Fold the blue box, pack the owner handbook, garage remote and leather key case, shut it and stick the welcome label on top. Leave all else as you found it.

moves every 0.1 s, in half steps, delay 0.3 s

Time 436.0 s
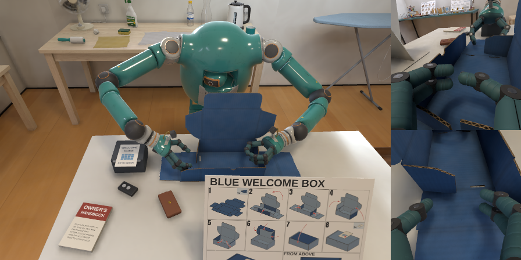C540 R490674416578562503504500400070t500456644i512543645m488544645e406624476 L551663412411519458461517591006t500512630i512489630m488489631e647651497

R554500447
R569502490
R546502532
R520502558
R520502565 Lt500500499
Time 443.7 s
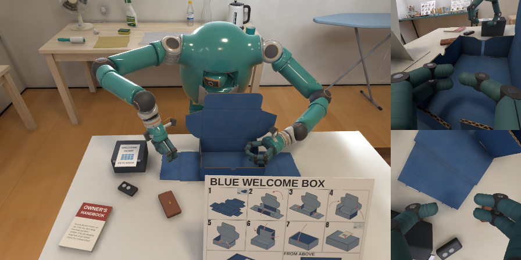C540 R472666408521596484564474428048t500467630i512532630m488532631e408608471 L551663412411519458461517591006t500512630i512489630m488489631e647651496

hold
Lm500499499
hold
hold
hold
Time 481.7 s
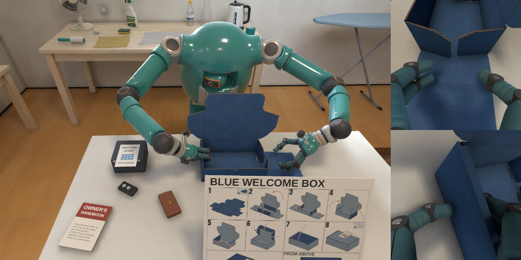C540 R508678420556572541583450475011t500487625i512515630m488516630e431631456 L584670418422562497496499600066t500542641i512459643m488459643e653633490

L464504493t500514504i500484504m500483504
L457502493t500518503i500481503m500484503
L457502496t500513501m500487501
L463504495t500508500m500493500
L469504496
L476502496
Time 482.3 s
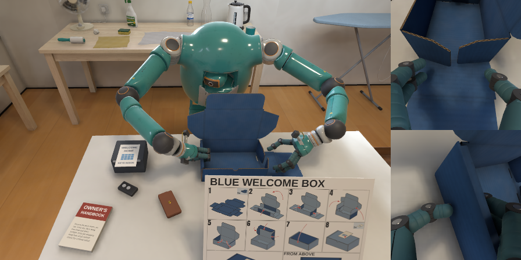C540 R508678420556572541583450475011t500487625i512515630m488516630e431631456 L579670417422562497496499600089t500553645i512447647m488447647e651633488

L479502496
L482502495i500499499
L478502497
L473502497
L473504497
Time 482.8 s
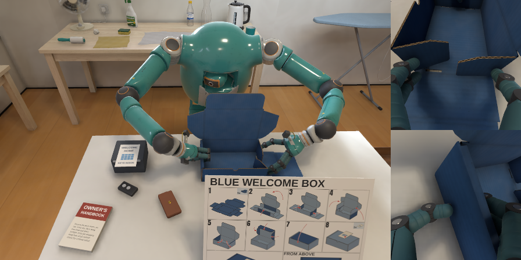C540 R508678420556572541583450475011t500487625i512515630m488516630e431631456 L570670417422562497495499600109t500564645i512438647m488438647e649634486

L478504497
L481502497
L481502497t500503500
L481502497i500498500
L481502497t500503500
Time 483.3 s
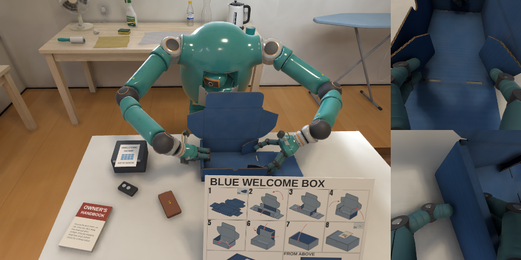C540 R508678420556572541583449475011t500487625i512515630m488516630e431631456 L566670417422562497496499600106t500562646i512439646m488438647e647635484

L482502498t500503499
L482504498t500504499i500498500
L481504497t500505499
L481502497i500498500
L482502498
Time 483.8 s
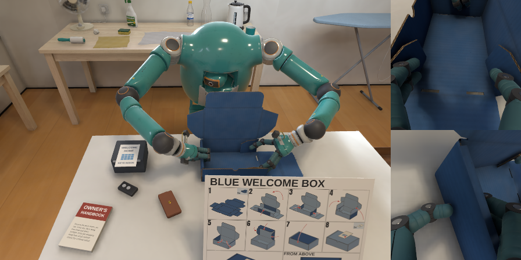C540 R508678420556572541583450475011t500487625i512515630m488516630e431631456 L561670416422562497495499600107t500562646i512438647m488438647e645636482

L487502498t500506498
Li500497499
L496504499t500507498
hold
L502502501t500499499i500501499m500504500
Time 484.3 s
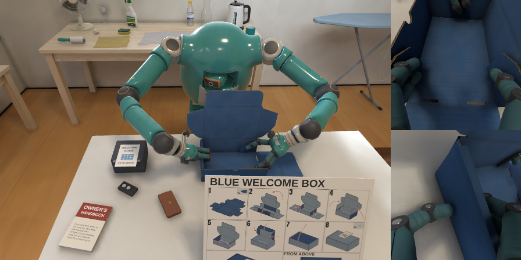C540 R508678420556572541583450475011t500487625i512515630m488516630e431631456 L557670416422562497495499600107t500562646i512438647m488438647e643636480

L525494502t500489500i500510500m500511500
L554484502i500511500m500511500
L575470499t500491500i500511500m500511500
L581460500502498501500i500511498m500512497e536462528
L581460500507488500500t500496500i500511494m500512493
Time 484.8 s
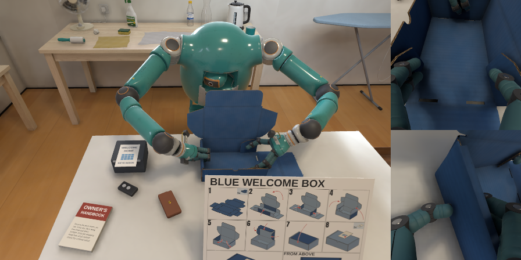C540 R508678420556572541583449475011t500488625i512515630m488516630e431631456 L558669416422562497496499600099t500558645i512442647m488442647e644636481

L577466500513476499500t500495500i500512488m500513487
L556482498520462499500t500492496i500511486
L534496498525450497500t500491492i500504493
L524504496528446497500t500491489i500502495m500502495
L522506495528446497500t500496493i500501498
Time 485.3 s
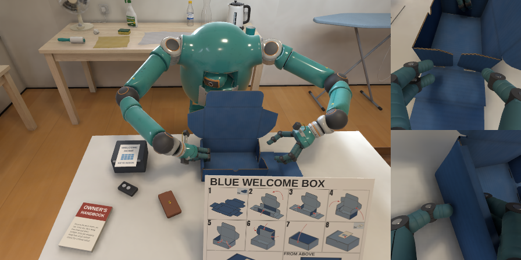C540 R508678420556572541583450475011t500487625i512515630m488516630e431631456 L579659417422563492486495599069t500548646i512462641m488463639e654626490

L522506495528446497500t500498495m500501498
L522504495528444497500t500498496
L522504495528444497500t500497495
L522504495528446497500t500493500i500505499m500505499
L520504494530444498500t500501502i500500499m500500501
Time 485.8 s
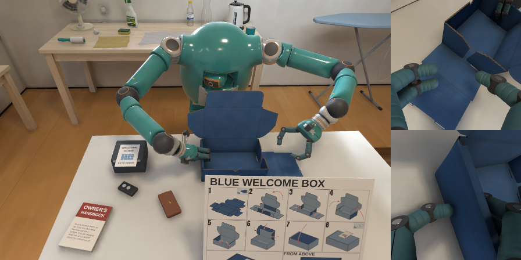C540 R508678420556572541583450475011t500487625i512515630m488516630e431631456 L587660416433569473441473576051t500536634i512468631m488468630e660616498

L520504494530444498500t500499500i500501500m500501500
L520506494528444497500t500501497i500498500m500498500
L522506493528444497500
L520506494530444498500
L522504493530444498500e489492476
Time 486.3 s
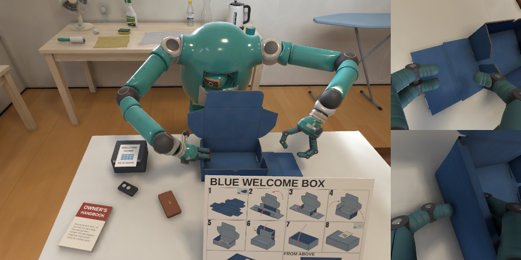C540 R508678420556572541583450475011t500488625i512515630m488516630e431631456 L593660415453580463412461527046t500533632i512470630m488470631e661608499

L522506493528444497500
L522508493529444495500
L522520493528446497500
L522532493528448497500
L518556495518466498500
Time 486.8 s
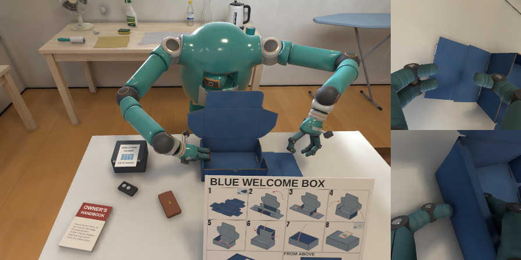C540 R508678420556572541583450475011t500488625i512515630m488516630e431631456 L600661414475591466412464469047t500533629i512468630m488468630e659607494

L510568495508486498500
L506548499
L501518498500500500500
hold
hold
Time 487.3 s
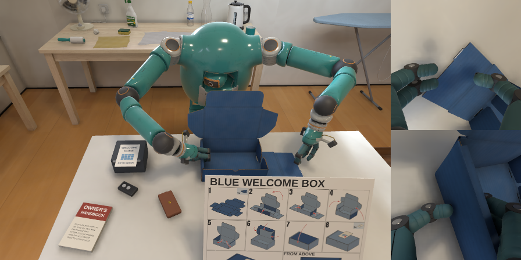C540 R508678420556572541583450475011t500488625i512515630m488516630e431631456 L605672413487597478429476434048t500533629i512468630m488468630e655612487

hold
L502506494
L501510491
L500512493
L499514494500502500500
L499514497
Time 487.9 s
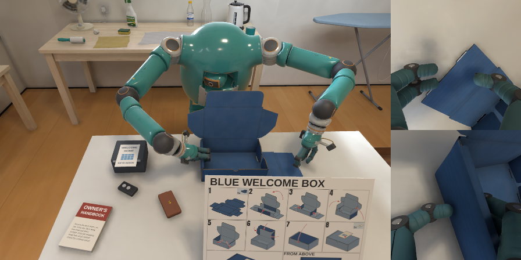C540 R508678420556572541583450475011t500488625i512515630m488516630e431631456 L605674413487597477429475434048t500533629i512468630m488468630e655613488

L499514497
L499514497
L499514497
L501512498
L501512498
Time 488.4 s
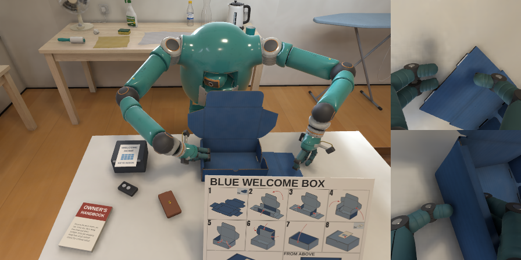C540 R508678420556572541583450475011t500488625i512515630m488516630e431631456 L605678413487597477428475435048t500533629i512468630m488468630e654614487

L499514497
L499502497m500499501
hold
Lm500498502
Lm500499501
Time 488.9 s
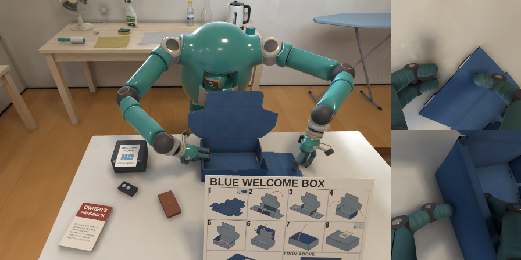C540 R508678420556572541583450475011t500488625i512515630m488516630e432631456 L605680413487597477428475435047t500533629i512468630m488469629e654615487

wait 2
L491504496m500499501
L482506495
L476506496
L478506497
L485506497
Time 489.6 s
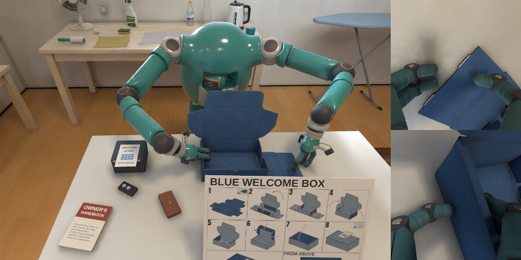C540 R508678420556572541583450475011t500488625i512515630m488516630e431631456 L604679413487597478428475435048t500533629i512468630m488468630e654615487

L487506498
R503526499 L487502501m500503501
L487496501m500504501
L487488498
L488482497m500507499
